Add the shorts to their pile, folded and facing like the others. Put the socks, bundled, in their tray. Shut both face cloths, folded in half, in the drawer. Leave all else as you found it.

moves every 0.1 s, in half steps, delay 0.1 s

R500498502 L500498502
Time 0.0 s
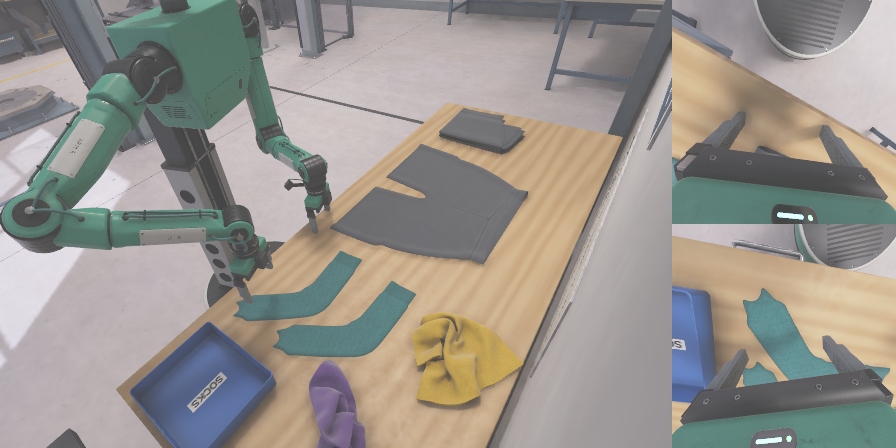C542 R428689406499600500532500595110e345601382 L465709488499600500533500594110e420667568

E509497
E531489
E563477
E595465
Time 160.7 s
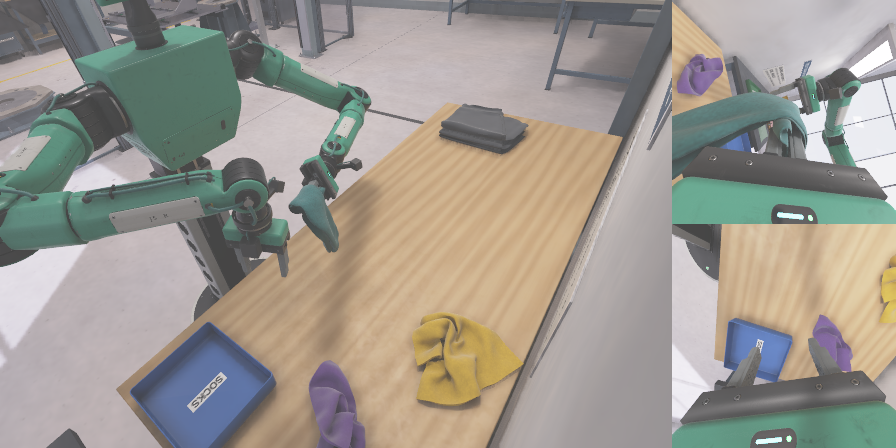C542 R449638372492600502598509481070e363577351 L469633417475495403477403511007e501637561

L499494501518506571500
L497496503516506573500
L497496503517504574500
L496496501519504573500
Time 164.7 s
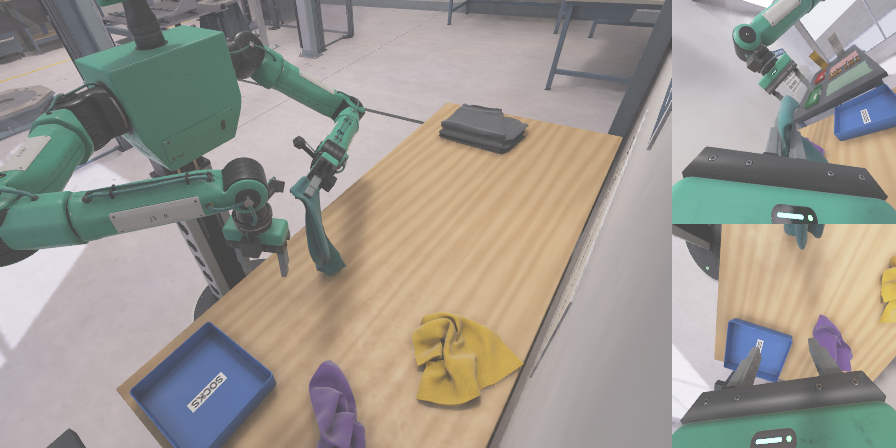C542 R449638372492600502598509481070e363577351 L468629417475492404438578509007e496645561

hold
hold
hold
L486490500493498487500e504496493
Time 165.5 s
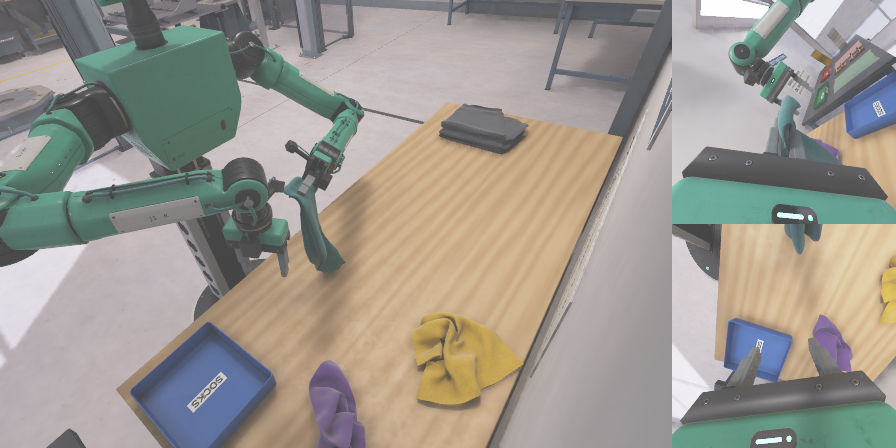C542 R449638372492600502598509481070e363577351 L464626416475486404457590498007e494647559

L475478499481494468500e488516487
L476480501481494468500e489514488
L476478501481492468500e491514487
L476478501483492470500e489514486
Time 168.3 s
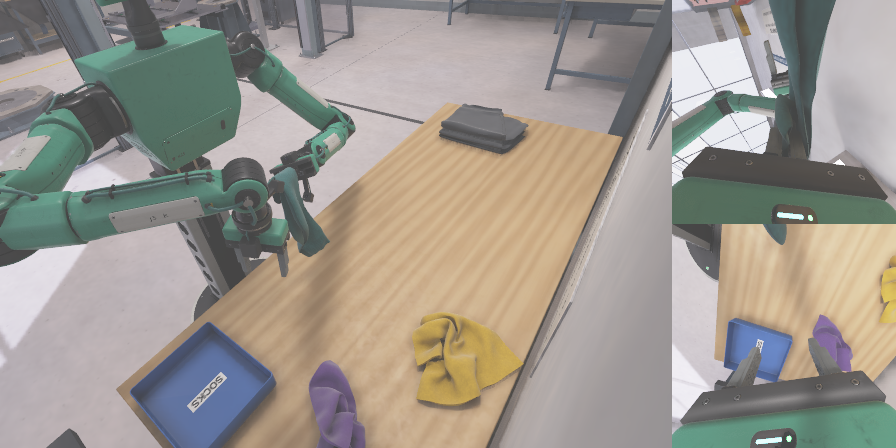C542 R449638372492600502598509481070e363577351 L455617416476471407591461489007e486656555

L499498501487486454500
L499496501489486456500
L499498501489486456500
L499498501489486456500
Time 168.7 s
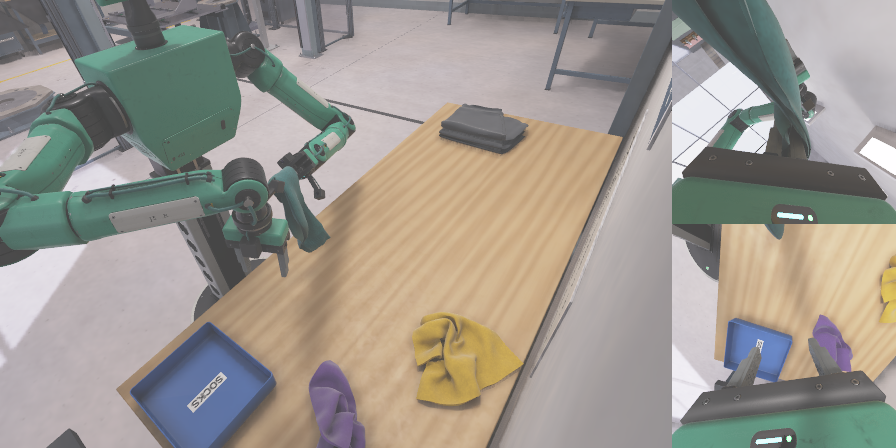C542 R449638372492600502598509481070e363577351 L455617416476471407573432503007e486656555

L499498501489486456500
L497498503489486456500
L498498504489484456500
L500498503489484456500
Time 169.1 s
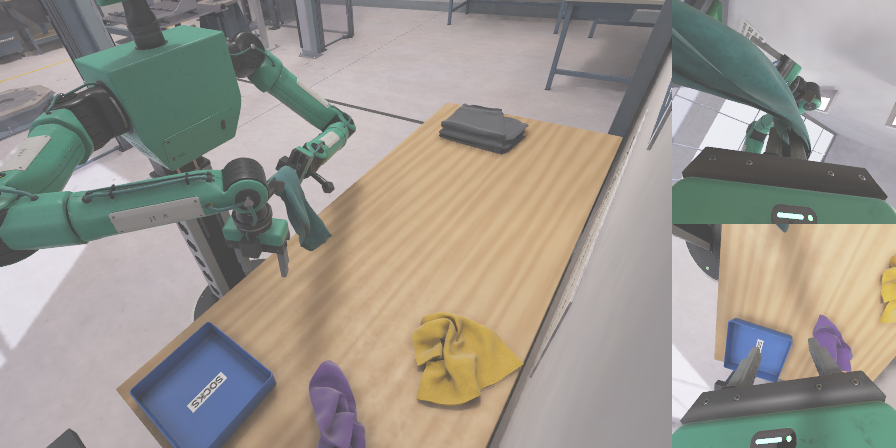C542 R449638372492600502598509481070e363577351 L455617416476471407545412516007e486656555

L499498501487486454500
L499498501489486456500
L499498501490486457500
L499498501494492473500
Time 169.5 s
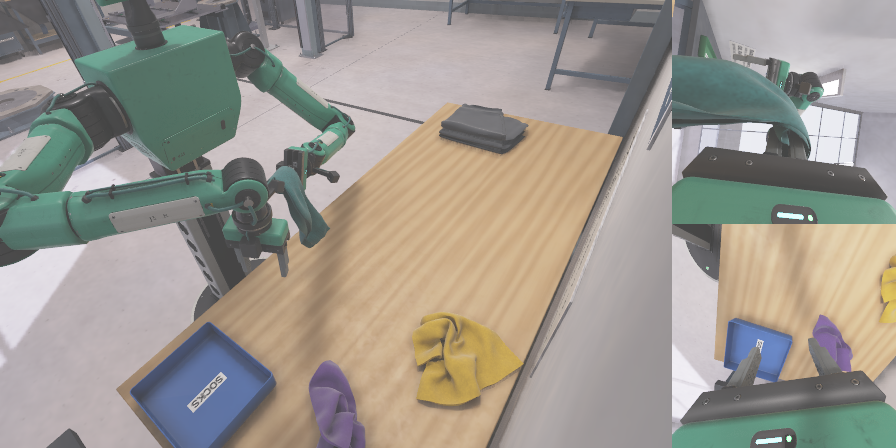C542 R449638372492600502598509481070e363577351 L455617416476471407511404527007e486656555

hold
hold
hold
hold
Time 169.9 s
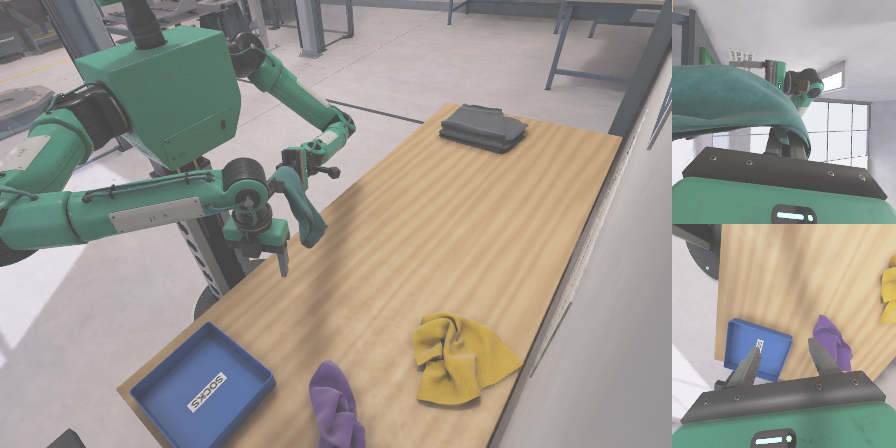C542 R449638372492600502598509481070e363577351 L455617416476471407507404528007e487656555

hold
hold
hold
hold
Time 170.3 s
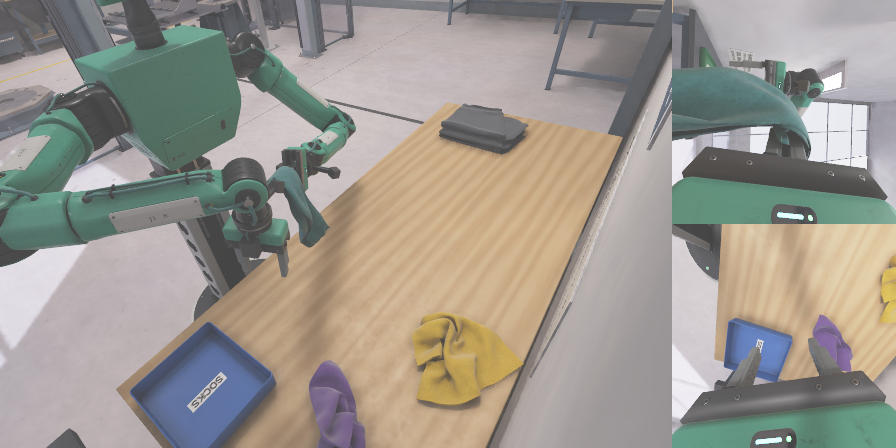C542 R449638372492600502598509481070e363577351 L455617416476471407507404528007e487656555

hold
hold
hold
L501512499501496480500
L504526493501494463500
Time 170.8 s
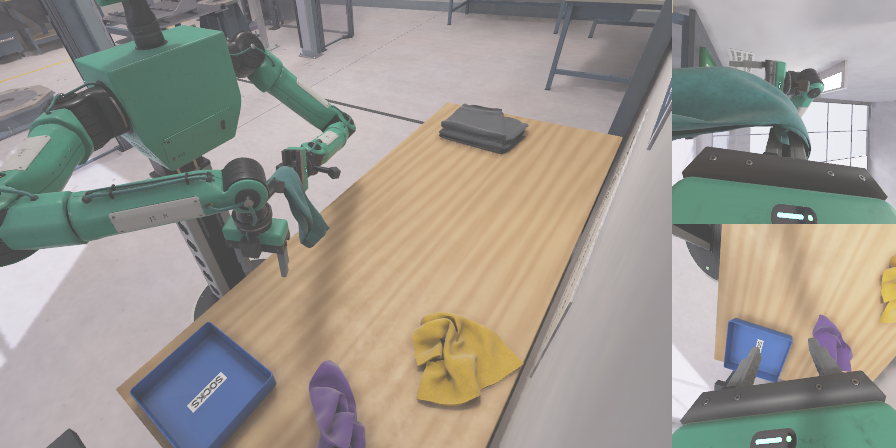C542 R449638372492600502598509481070e363577351 L455619415475474407497404528007e488655555

L509532492501494458500
L510532493503494456500
L513534496503494456500
L516532496501496455500
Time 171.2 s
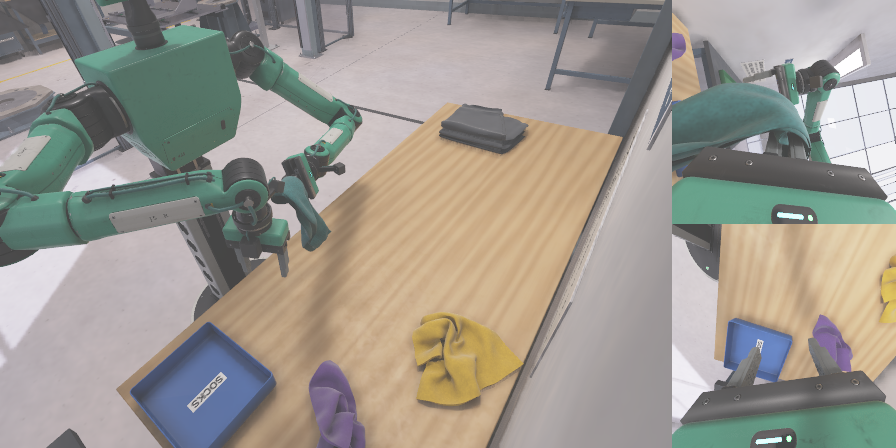C542 R449638371492600502598509481070e363577351 L458626414472483405469409526007e494648555

L520532498501496455500
L523532501503494456500
L527532502503494456500
L528532501500496456500
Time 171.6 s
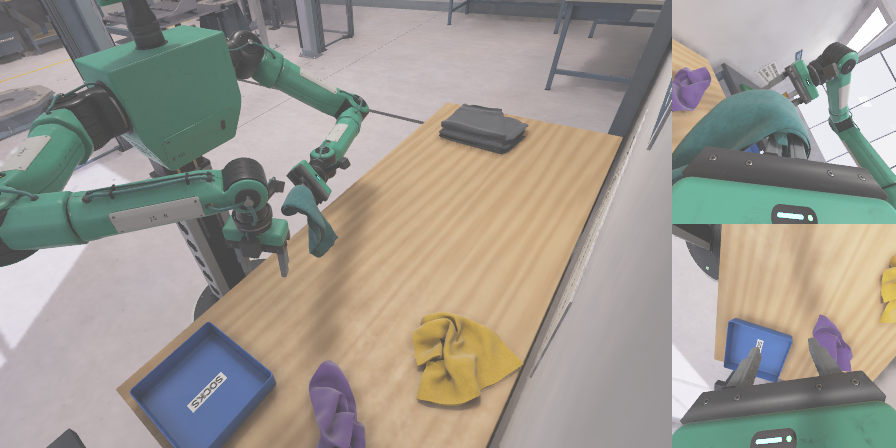C542 R449638372492600502598509481070e363577351 L463633413472493404439424523007e501640556

L531532504501498458500
L532530505503498456500
L537528507503496456500
L535526508501496458500
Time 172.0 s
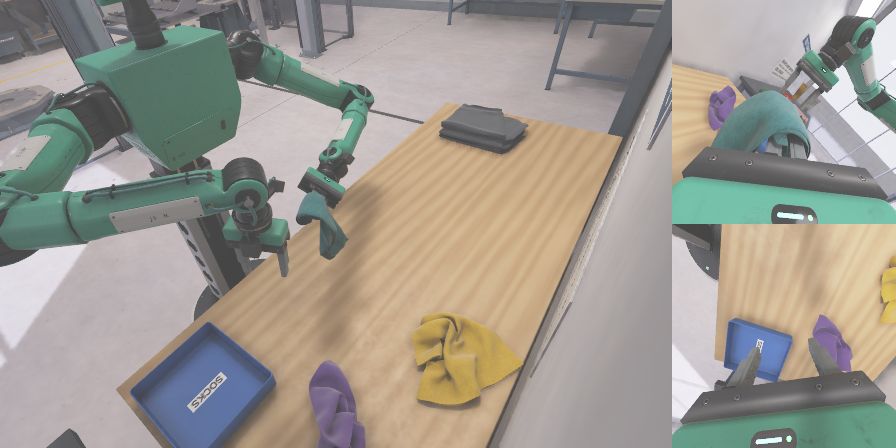C542 R449638372492600502598509481070e363577351 L471641414473504404417449521007e505632558

L522516506497500459500
L506504503493502460500
L499498501491502462500
L499498501491502462500
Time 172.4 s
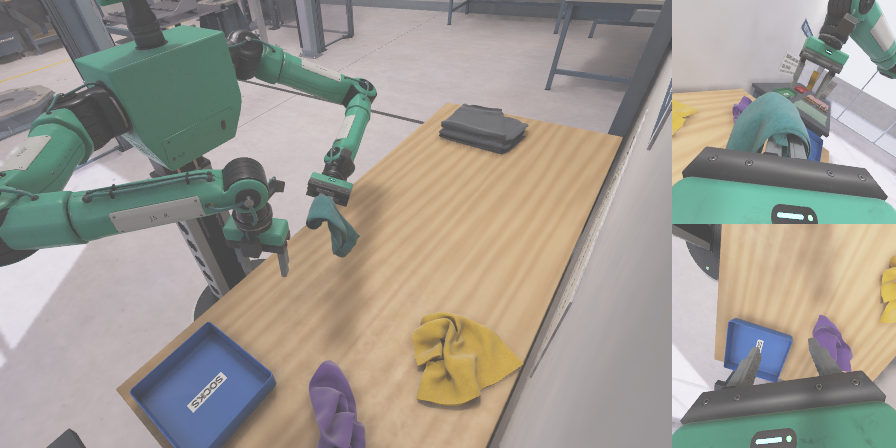C542 R449638372492600502598509481070e363577351 L474643415474507404405477523007e507629558

L499498501490502463500
L497498500490502463500
L496498501490502463500
L497496503490504463500
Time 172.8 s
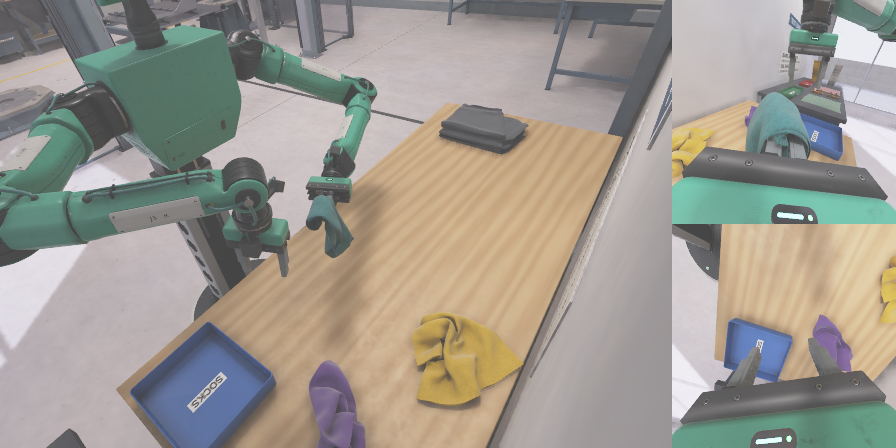C542 R449638372492600502598509481070e363577351 L474643415475507404404507526007e507629558

L497498503490504463500
L497498500490502463500
L497496500490502463500
L497496500490502463500
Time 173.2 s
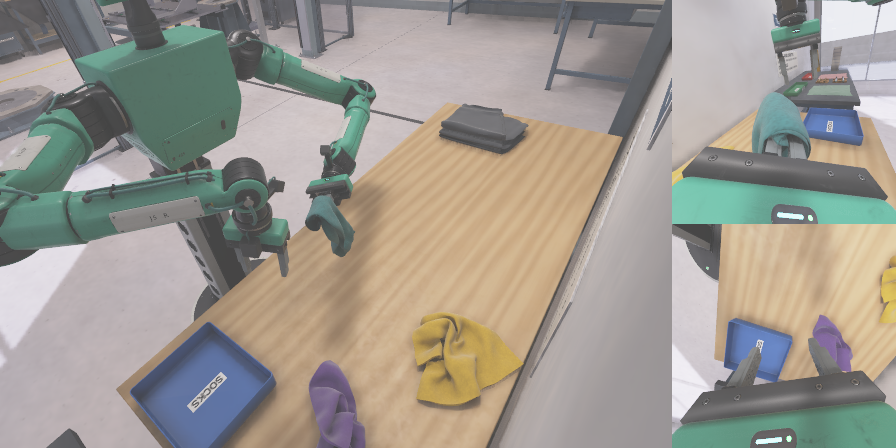C542 R449638372492600502598509481070e363577351 L474643415474507404411536527007e506631559

L499498501490502463500e493514498
L497498503491502462500e484524501
L496498501491502462500
L497496500490502466500
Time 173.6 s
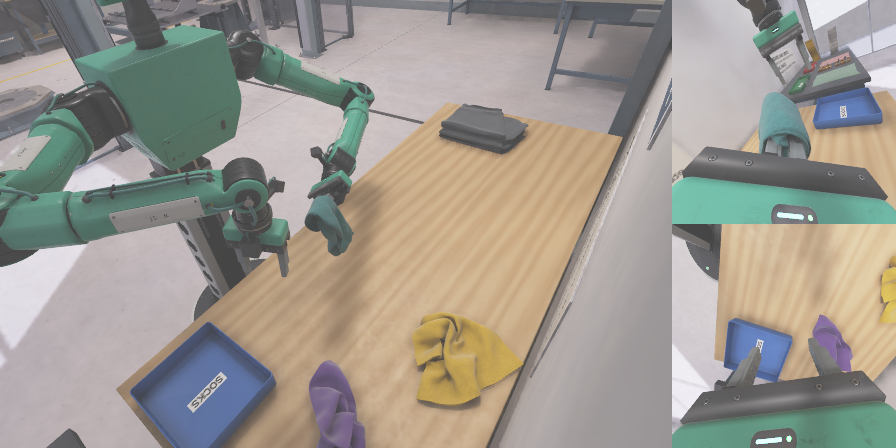C542 R449638372492600502598509481070e363577351 L474643415474507404426562525007e504634559

L497496500494502479500
hold
L496496501
hold
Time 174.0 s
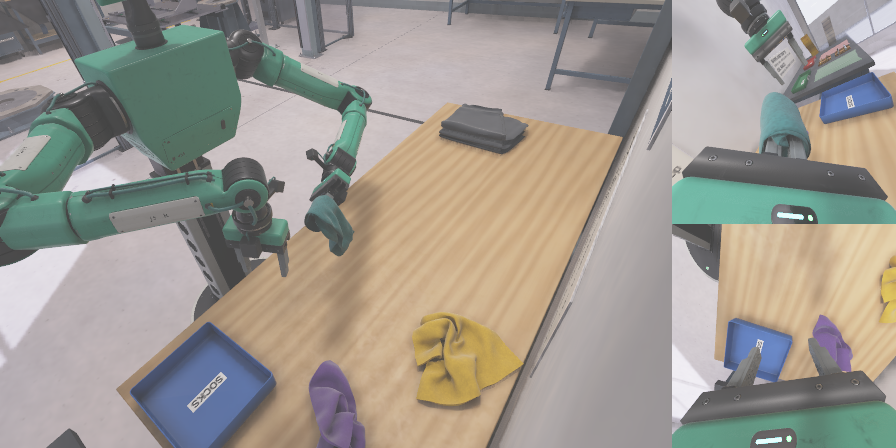C542 R449638372492600502598509481070e363577351 L474643415474507404432569523007e502636560

hold
hold
L496496501
hold
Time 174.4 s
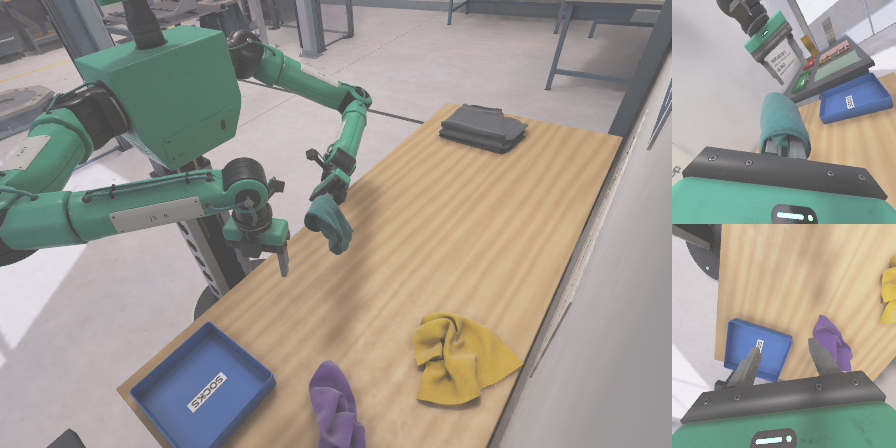C542 R449638372492600502598509481070e363577351 L474643415474507404432569523007e502636560

L496496501
hold
hold
hold
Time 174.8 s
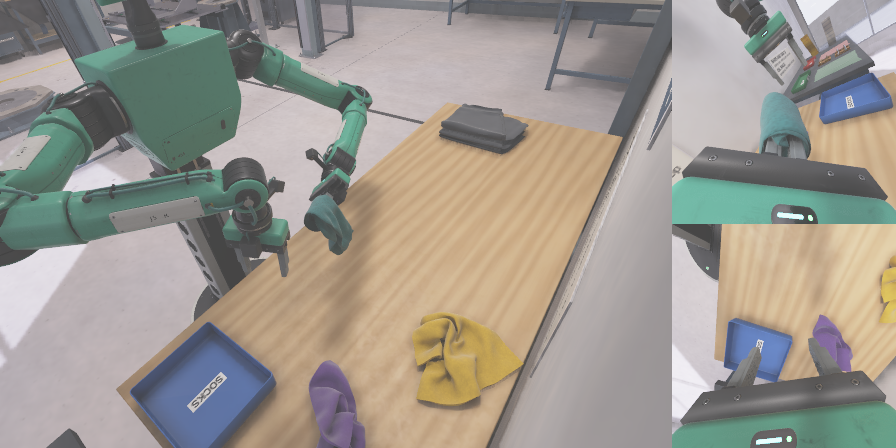C542 R449638372492600502598509481070e363577351 L474643415474507404432569523007e502636560

hold
hold
hold
hold
hold
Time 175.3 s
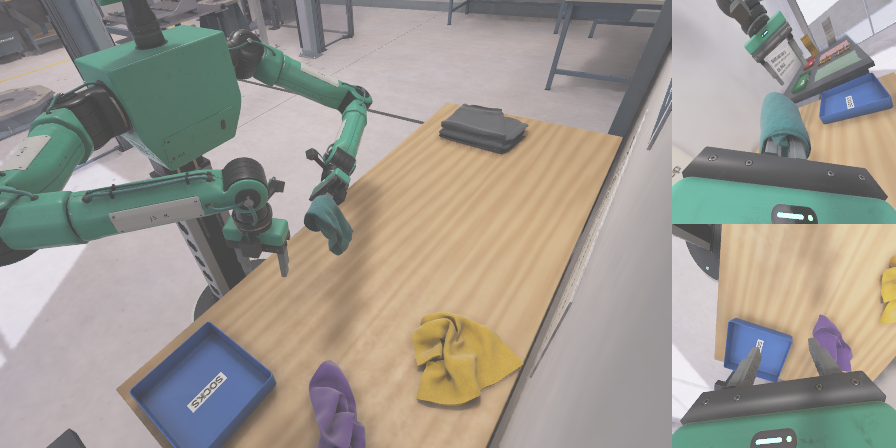C542 R449638372492600502598509481070e363577351 L474643415474507404432569523007e502636560

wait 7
L497496500496500481500e496510496
L499494499493502463500e486524497
L497494497490502457500e483526494
L497496497490502457500
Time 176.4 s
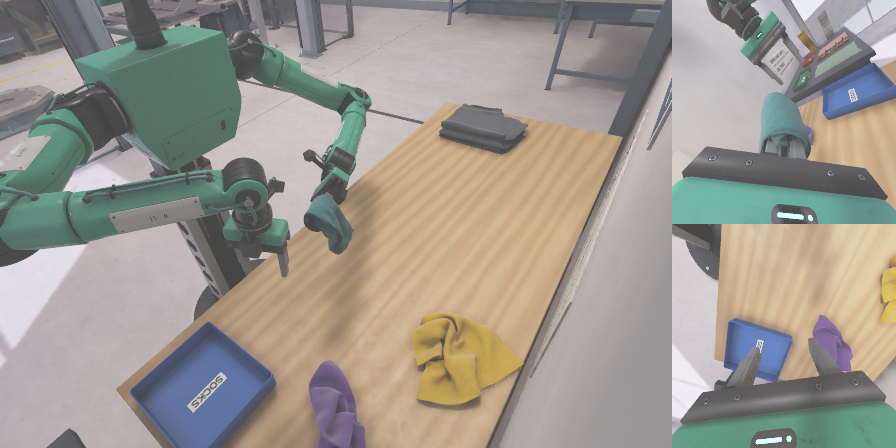C542 R449638372492600502598509481070e363577351 L474643414474508404445581521007e500639559

L499496499492502456500
L500494500492504456500
L497494500490504457500
L499494499490504457500
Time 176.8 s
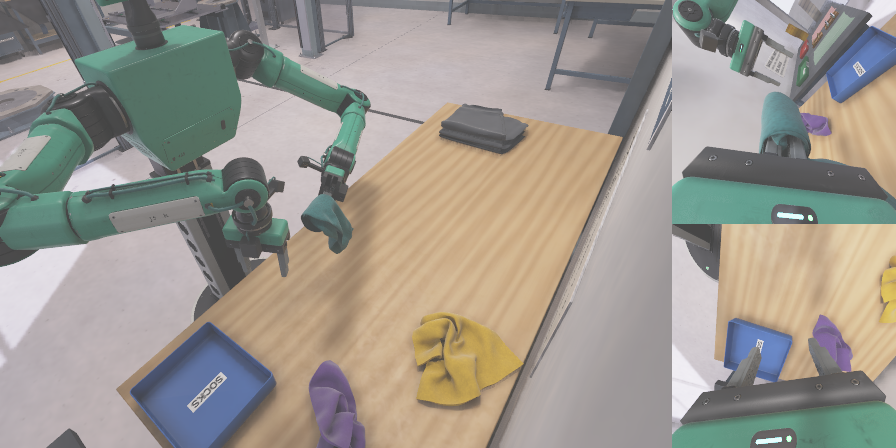C542 R449638372492600502598509481070e363577351 L475642414475509404476596516007e502637559

L497494500490504457500
L499492499490504457500
L497494500490504457500
L499494499490504457500
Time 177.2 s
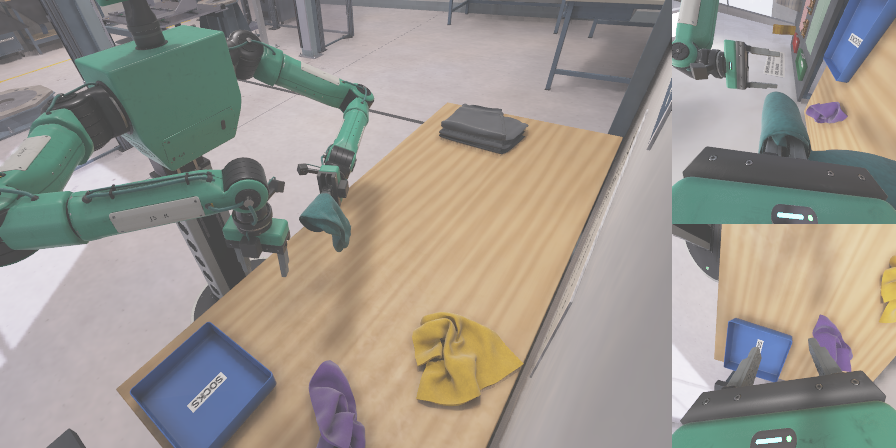C542 R449638372492600502598509481070e363577351 L475641413475510404509599508006e505632558

L497492500490504457500
L497494500490504457500
L497494500491504459500
L499494499490504457500
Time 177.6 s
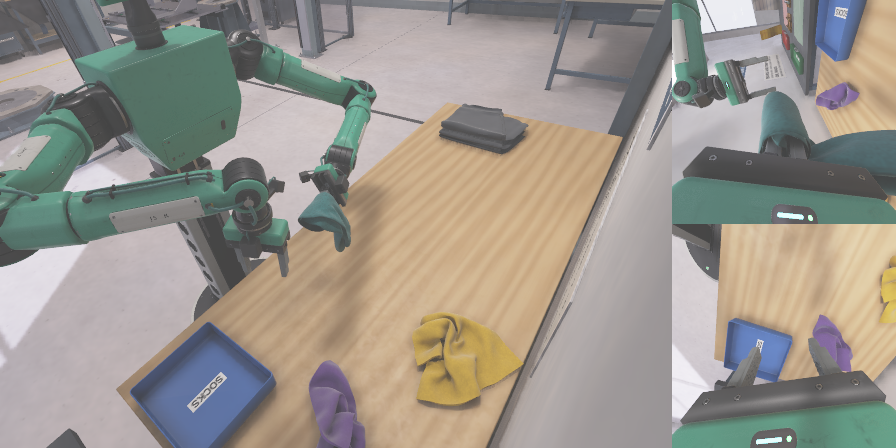C542 R449638372492600502598509481070e363577351 L475641413475511404540592500006e507630557

L497494500490506457500
L499494501490506457500
L499494501489504459500
L497494500489504459500
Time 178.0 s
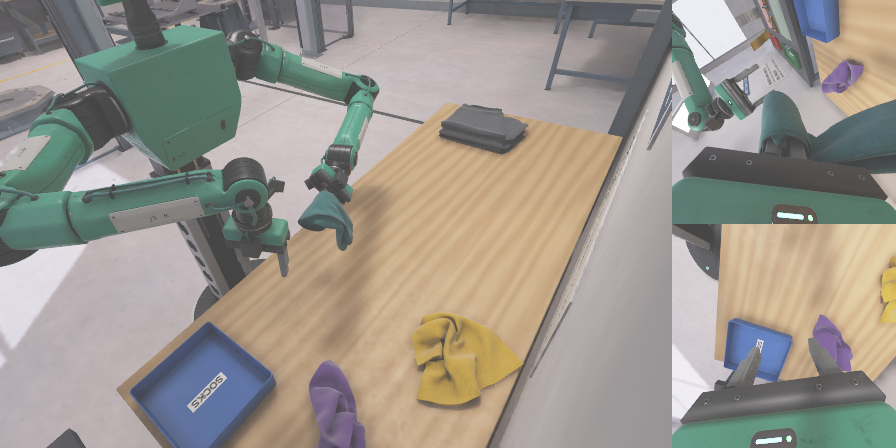C542 R449638372492600502598509481070e363577351 L476640413475511404570571490006e509626556

L497494500490506457500
L499494501490506457500
L499494501490506457500
L499494501490506457500
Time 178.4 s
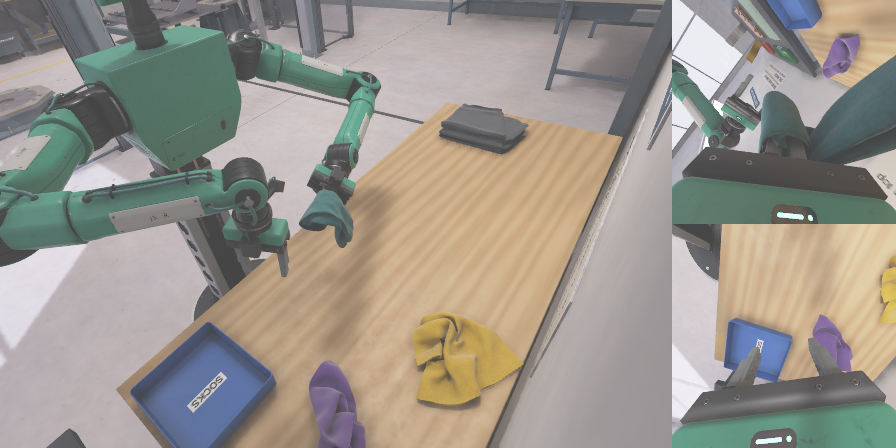C542 R449638372492600502598509481070e363577351 L476639413474512404586547482006e511622555

L499492501489506459500
L499494501489506459500
L499496501490506457500
L499496501490506457500
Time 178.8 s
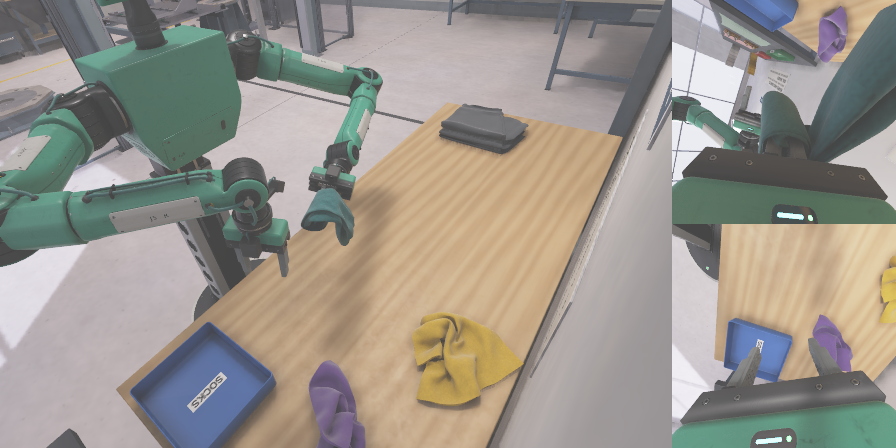C542 R449638372492600502598509481070e363577351 L476638412473513405596515475006e512619555

L499494501489506459500
L497494503489506459500
L497496503489506459500
L500496503489506459500
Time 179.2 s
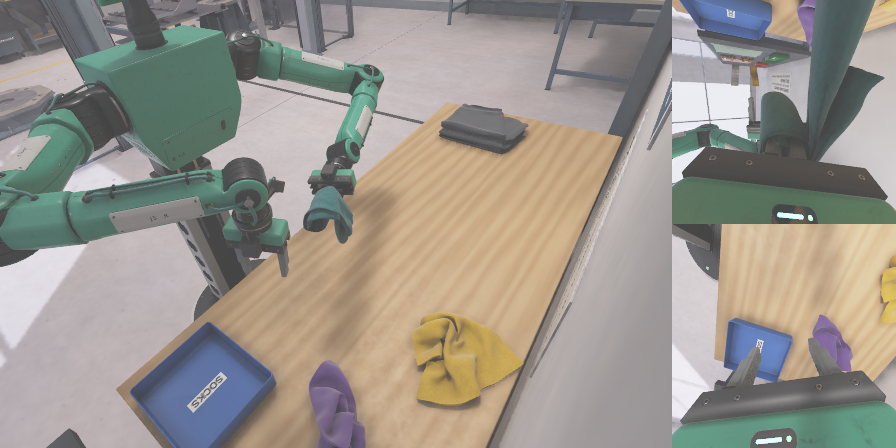C542 R449638372492600502598509481070e363577351 L476637413472513405594482470006e513617555

L500494503490506457500
L497494503491506462500
L497496503494504476500
L499498501
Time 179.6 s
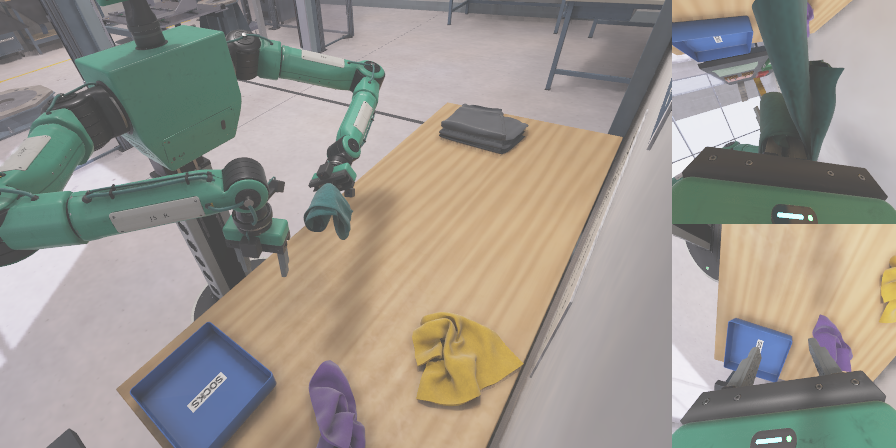C542 R449638372492600502598509481070e363577351 L477637413472514405583454468006e514614554

hold
hold
hold
hold
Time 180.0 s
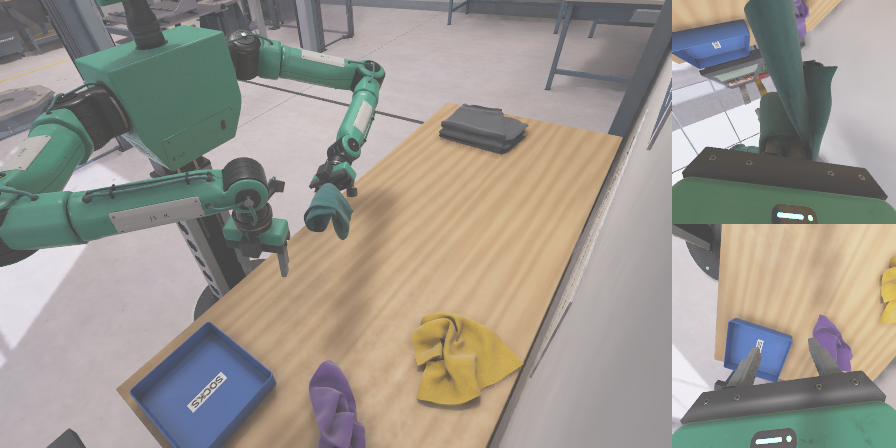C542 R449638372492600502598509481070e363577351 L477637413472514405582452469006e514614554

hold
L499500501
hold
hold
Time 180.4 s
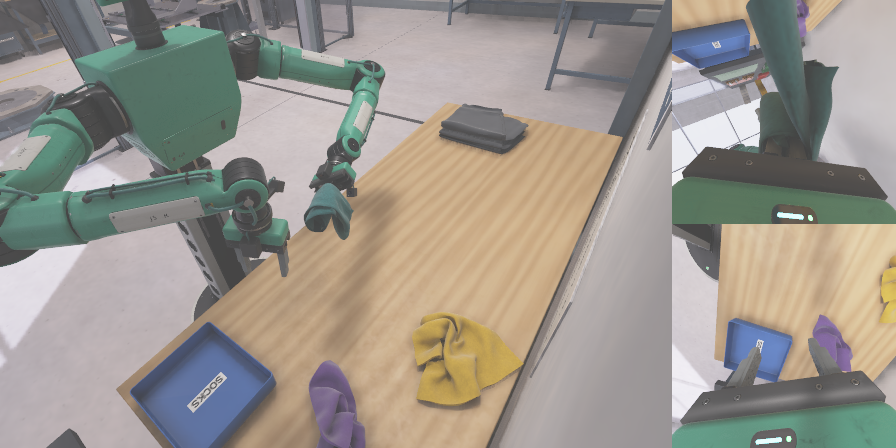C542 R449638372492600502598509481070e363577351 L477637413472514405582452469006e514614554

L499498501
hold
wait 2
R524480511505502506510
R547460521511504512520
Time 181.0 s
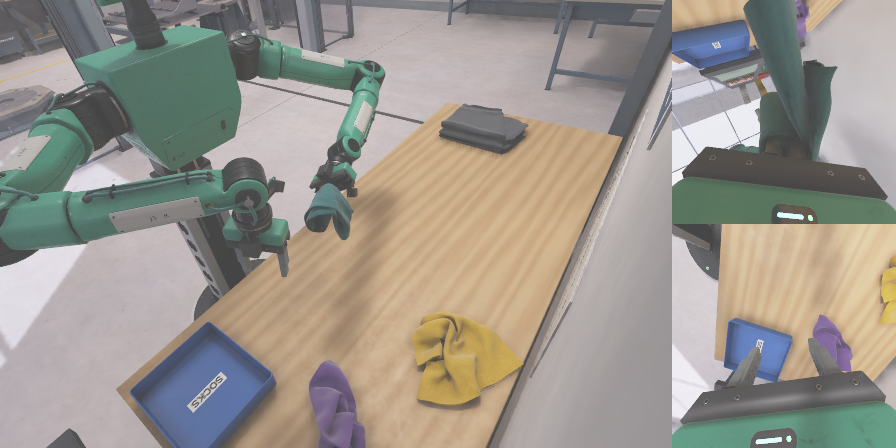C542 R450638372491600502598509481070e366577352 L477637413472514405582452469006e514614554

R560452526514506512500
R559454525512506510510
R556454524511504512500
R553454524511504512510
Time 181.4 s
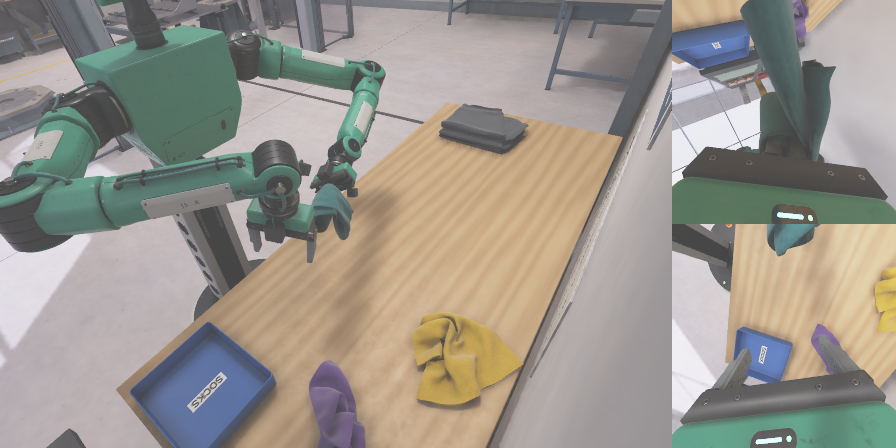C542 R463628377482598513595520478100e382574358 L477637413472514405582453469006e514614554

R551460529512506510500
R547468535511506512500e574490546
R538480544508502514500e571494549
R534490553507498516500e570488555
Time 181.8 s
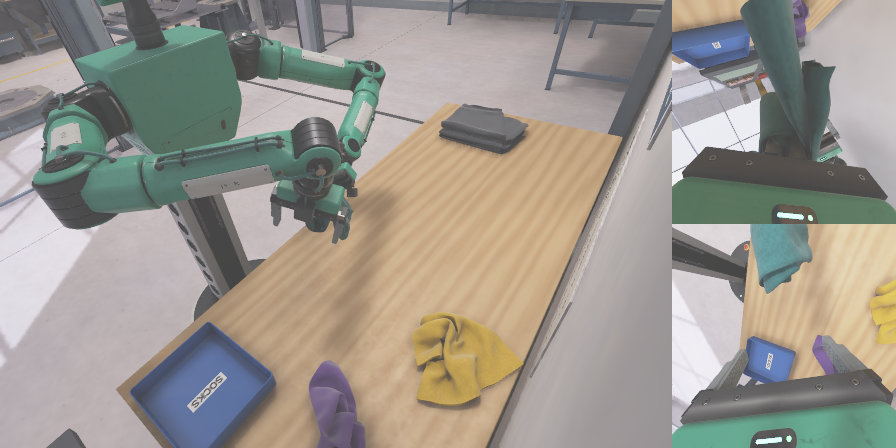C542 R475620383473594522592531477110e398572368 L477637413472514405582452469006e514614554

R528498562505498517500e565484557
R523502566504498516500e560496556
R522506567507496516500e559500560
R519506561507496516500e559500563
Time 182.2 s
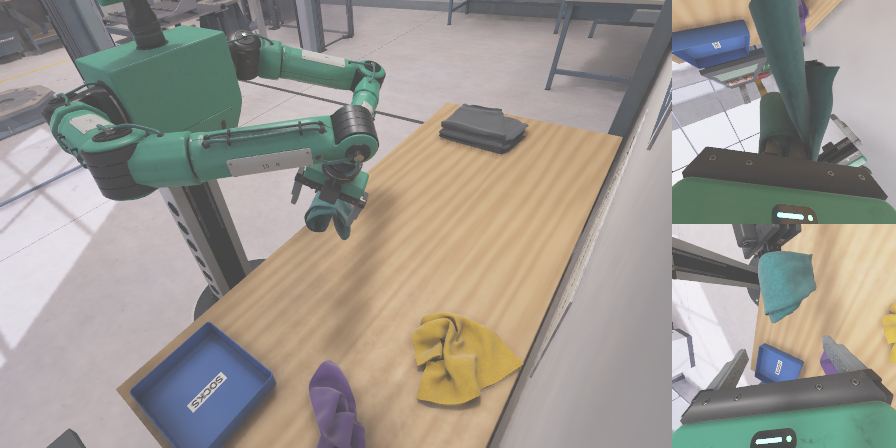C542 R482620399459588526587546481110e411569380 L477637413472514405582452469006e514614554

R510502537503498509500
R498500513500500503500
hold
hold
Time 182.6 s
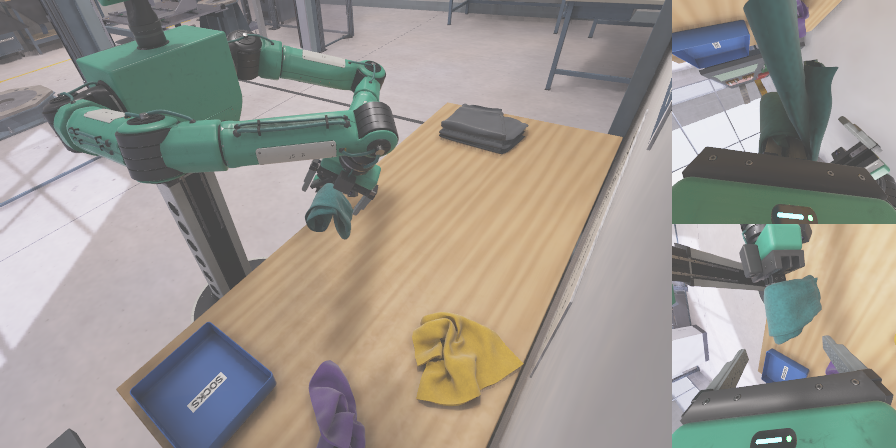C542 R484621404455585526585550482110e415569384 L477637413472514405582452469006e514614554

hold
hold
hold
hold
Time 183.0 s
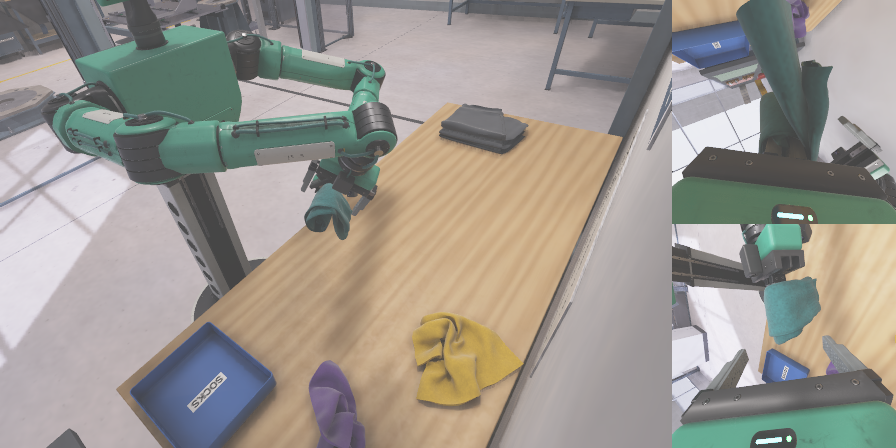C542 R484621404455585527585550482110e415569384 L477637413472514405582452469006e514614554

hold
hold
hold
hold
